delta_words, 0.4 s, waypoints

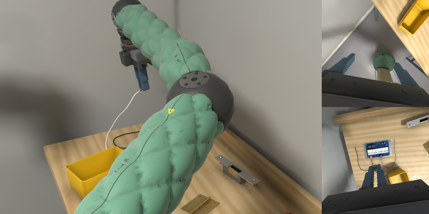R -72 476 1192, 13 99 8, 46 1 -89, 10. L -450 398 950, 0 100 0, 84 0 -54, 110. Camera 689, -2 42 91, 100 5 0

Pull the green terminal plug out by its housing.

R left 25 up 73 near 37 tipaway 5 ccw 5 tipright 8 close 10 L right 0 tipaway 0
